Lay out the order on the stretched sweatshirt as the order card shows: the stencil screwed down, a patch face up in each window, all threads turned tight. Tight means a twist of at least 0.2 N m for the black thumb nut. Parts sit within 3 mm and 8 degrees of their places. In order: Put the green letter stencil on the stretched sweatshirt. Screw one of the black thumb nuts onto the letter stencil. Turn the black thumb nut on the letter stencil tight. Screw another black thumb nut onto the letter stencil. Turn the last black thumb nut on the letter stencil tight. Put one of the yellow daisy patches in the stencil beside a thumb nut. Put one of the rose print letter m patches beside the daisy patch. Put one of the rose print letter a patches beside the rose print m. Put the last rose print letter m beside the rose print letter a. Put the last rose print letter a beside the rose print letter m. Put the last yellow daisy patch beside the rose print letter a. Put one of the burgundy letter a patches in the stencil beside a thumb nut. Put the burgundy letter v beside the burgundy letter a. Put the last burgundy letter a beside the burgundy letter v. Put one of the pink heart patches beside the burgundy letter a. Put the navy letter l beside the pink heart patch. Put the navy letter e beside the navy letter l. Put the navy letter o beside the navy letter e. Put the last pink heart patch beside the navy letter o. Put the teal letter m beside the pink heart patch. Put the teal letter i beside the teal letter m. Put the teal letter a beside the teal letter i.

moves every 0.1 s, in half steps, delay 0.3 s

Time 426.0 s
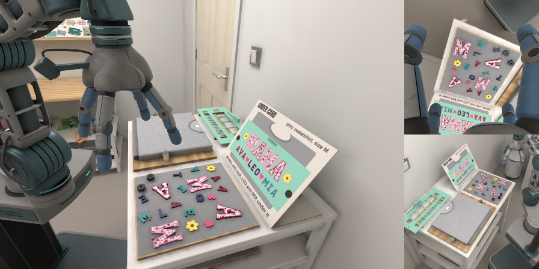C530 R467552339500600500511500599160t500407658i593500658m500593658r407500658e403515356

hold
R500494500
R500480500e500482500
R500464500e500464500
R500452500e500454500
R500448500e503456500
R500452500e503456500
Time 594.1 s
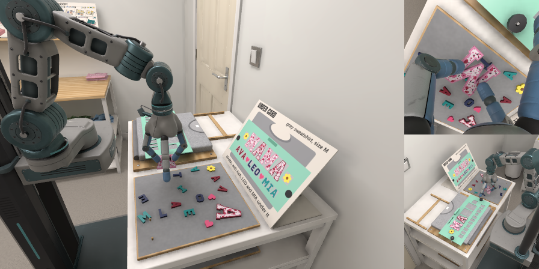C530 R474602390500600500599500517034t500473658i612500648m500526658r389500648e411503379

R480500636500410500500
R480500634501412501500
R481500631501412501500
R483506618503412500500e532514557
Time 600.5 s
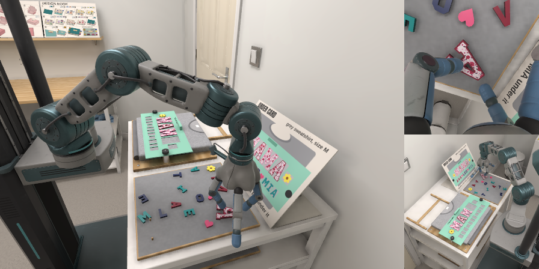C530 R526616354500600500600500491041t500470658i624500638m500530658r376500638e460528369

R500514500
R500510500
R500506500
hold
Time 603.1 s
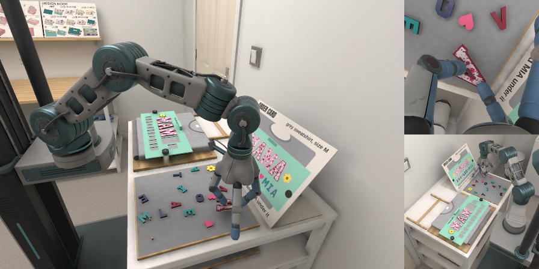C530 R525611356500600500600500492031t500475657i612500647m500526658r388500647e458526370

R435488604501488501500
R429496610501488501500
R429500613501486501500
R428500614500486503500
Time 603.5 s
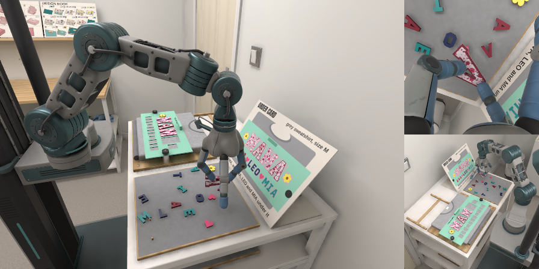C530 R517603369501600500600499499031t500475657i612500647m500526658r388500647e448517375

R429500613500486503500e453482532
R429500613501488501500
R426500612501488501500
R429500615501486501500
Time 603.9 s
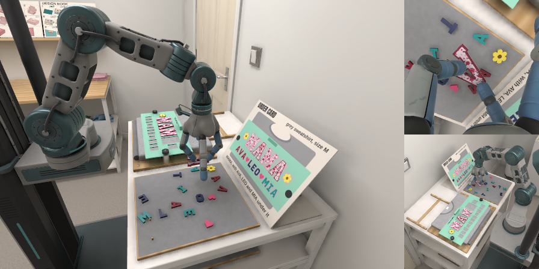C530 R501602395501600499600499509031t500475657i612500647m500526658r388500647e436509384

R432500613503486503500
R431500608503488503500
R438506596501488501500
R451518580500488500500
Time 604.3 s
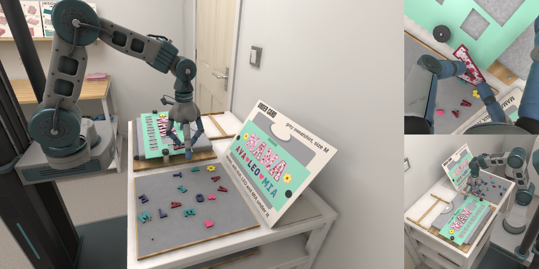C530 R486602419501600499598499519031t500475657i612500647m500526658r388500647e428506390

R465526556501490501500
R480530534501492501500
R492526515
R498520504e503510506
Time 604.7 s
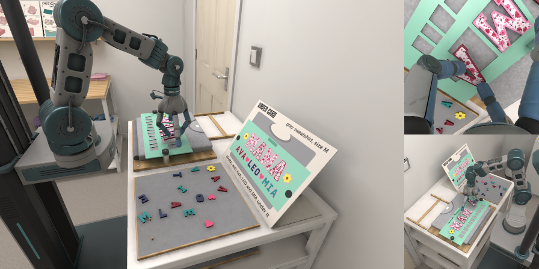C530 R474604438501600499596499527031t500475657i612500647m500526658r388500647e425505396

R499512499
hold
hold
R501500501
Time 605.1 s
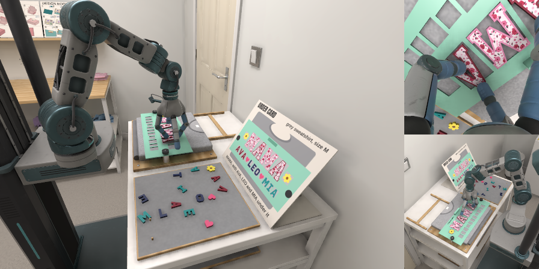C530 R472610441500600500596500529031t500475657i612500647m500526658r388500647e427506399

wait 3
R499502499
R499504499
R500504500
R500504500
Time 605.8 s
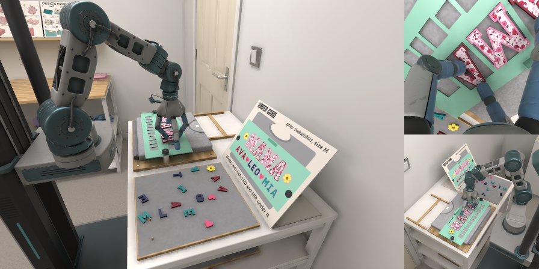C530 R472610441500600500596500529031t500475657i612500647m500526658r388500647e427506399

R500506500
R500508500
hold
hold
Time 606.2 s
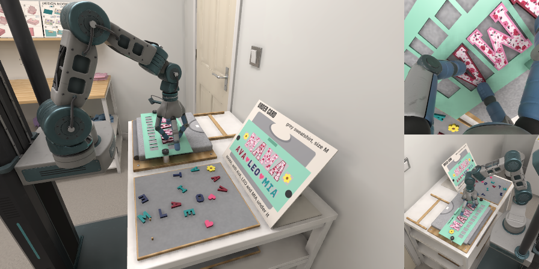C530 R472611441500600500596500529031t500475657i612500647m500526658r388500647e427507400

hold
Rt500503499i503500499m500496498r497500499
Rt500499500i507500495m500500499r493500495
Rt500497500i511500492m500502500r489500492
Rt500496500m500503500
Ri506500495r494500495
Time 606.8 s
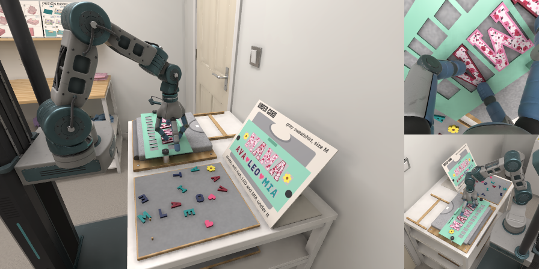C530 R472611441500600500596500529031t500475657i613500647m500526658r387500647e428507400

R500500500t500496501
R500498500m500502501
R500496500t500499500m500502501
R500488500t500501500m500501500
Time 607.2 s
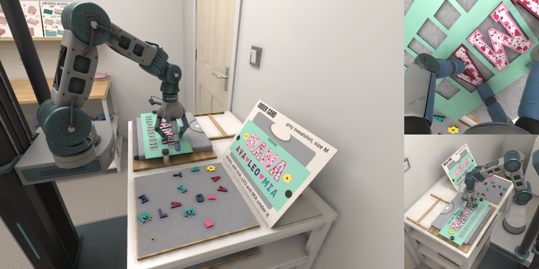C530 R472611441500600500596500529036t500472657i623500639m500527657r377500639e428507400

R501480499m500499500
R509478492500504500500m500499500
R519478483500512500500
R534474466500520500500
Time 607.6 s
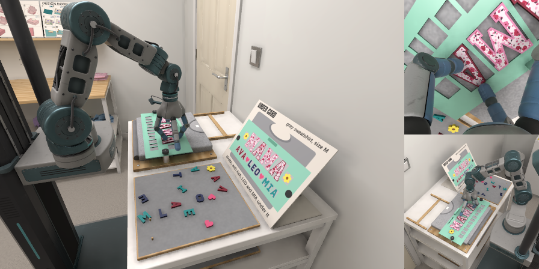C530 R472611441500600500596500529040t500470658i624500638m500529658r376500638e427507400

R552470450500526500500
R569478433500530500500
R582490421499530501500
R588500415500530500500
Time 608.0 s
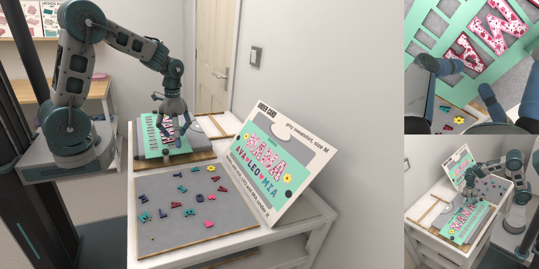C530 R475606439500600500597500524038t500471658i624500638m500528658r376500638e427506397

R586506417500532500500
R583522419499532499500
R576538426499530499500e557536486
R561546442499528499500
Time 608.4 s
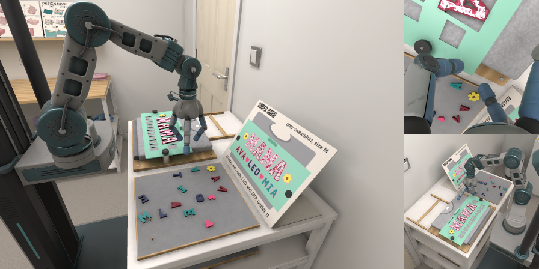C530 R492602421500600500600500500038t500471658i624500638m500528658r376500638e433507393

R543544455499524499500
R527534479500514497500
R512522492500506497500
R503508497
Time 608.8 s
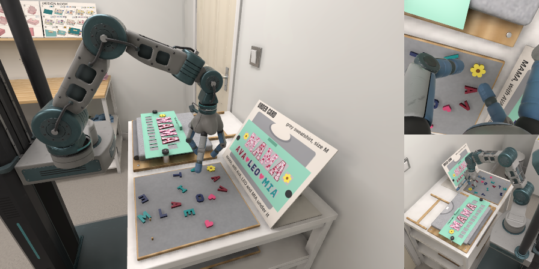C530 R508609406499600500597501477038t500471658i624500638m500528658r376500638e445514390

R500502500
hold
hold
hold
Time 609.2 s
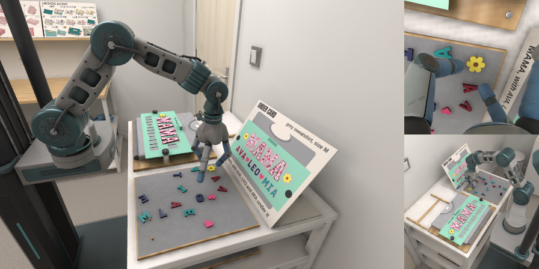C530 R511614402500600500596500471038t500471658i624500638m500528658r376500638e448516389

R502514509500502500500t500502499m500497499
R505526517t500505498i498500501m500492497r502500501
R503530516t500501499i500500499m500498499r500500499
R501524504t500503499i498500502m500495498r502500502
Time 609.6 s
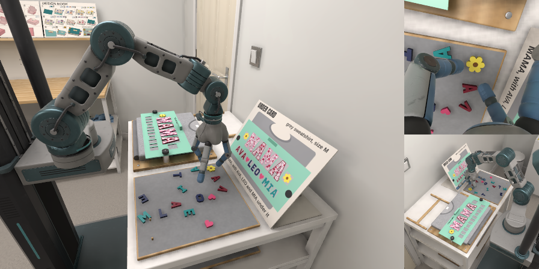C530 R511614402500600500596500471038t500471658i624500638m500528658r376500638e448516389

R499516499t500505498i496500504m500493497r504500504
R500510500t500506498i493500505m500491497r507500505
Ri493500506r507500506
Rt500495502i504500496m500506503r496500496
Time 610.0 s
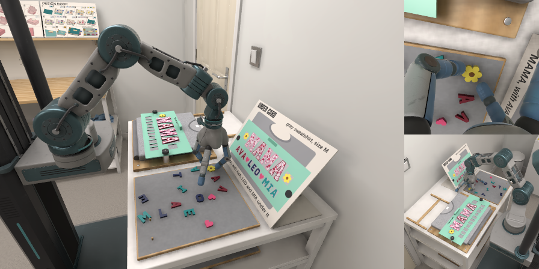C530 R512620405500600500595500470030t500474656i623500639m500524656r377500639e451518391

Rt500498502i504500496m500503502r496500496
Rt500496502i506500495m500505503r494500495
Rt500501500i501500500m500498500r499500500
Rt500503501i502500498m500499502r498500498
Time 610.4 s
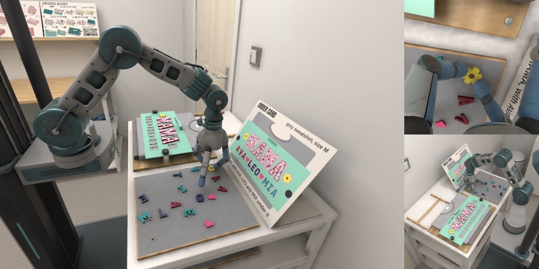C530 R512621405500600500595500470023t500477656i619500642m500519655r381500642e451519391

Rt500503501m500498501
Rt500503501m500498501
Rt500505500m500496500
Rt500505500m500496500
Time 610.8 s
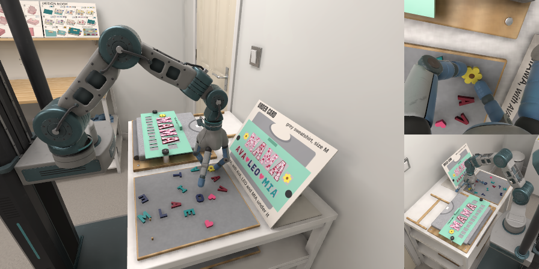C530 R512621405500600500595500470023t500477657i623500639m500519656r377500639e451519391

Rt500505500m500496500
Rt500506500m500495500
Rt500506500m500501500
Rt500502499m500498499
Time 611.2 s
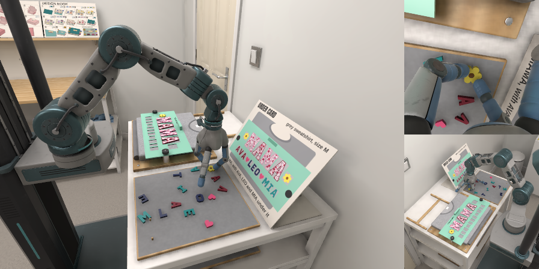C530 R512621405500600500595500470015t500483658i624500639m500516657r376500639e451519391

Rt500503497i498500501m500494497r502500501
Ri496500503r504500503
Rt500503498i494500505r506500505
Ri495500505r505500505
Ri495500504r505500504
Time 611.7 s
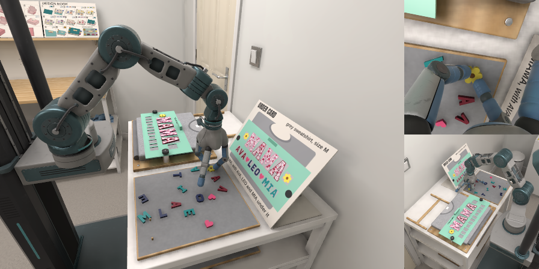C530 R512620405500600500595500470012t500486658i624500639m500517658r376500639e451519391

R500494500i494500504r506500504
R500482500i497500502r503500502
R497462503i497500502r503500502
R491442505500502500500
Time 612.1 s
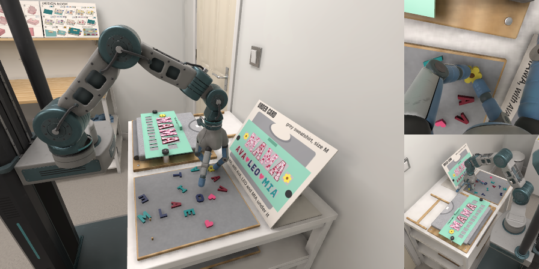C530 R512621405500600500595500470012t500485657i617500644m500516658r383500644e451519391

R477434513
R456436526500504500500
R433450539499506501500
R411470551500506503500
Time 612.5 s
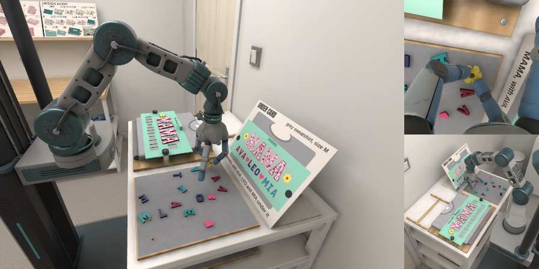C530 R511615405500600500595500470012t500485657i613500647m500516658r387500647e448515390

R398488560501506501500
R394496561501506501500
R402504556500506503500
R421518547500506503500e460498504
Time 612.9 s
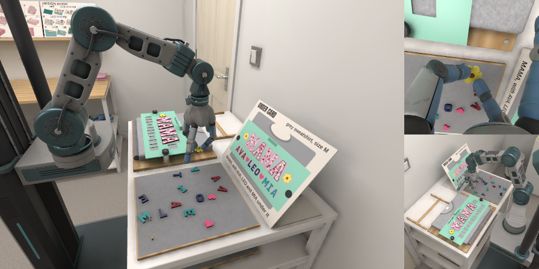C530 R498603413500600500594500466012t500485657i612500647m500516658r388500647e436508391

R446528533e478504506
R466530520501502501500
R485528511
R496520504
